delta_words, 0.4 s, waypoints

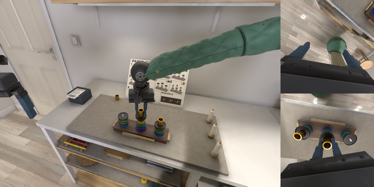R 5 428 487, 0 100 0, -100 0 -6, 27. L -375 260 284, 0 100 0, 100 0 4, 110. Camera 586, 0 55 83, 100 0 0

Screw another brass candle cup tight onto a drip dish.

R down 1 cw 47 close 27 L right 0
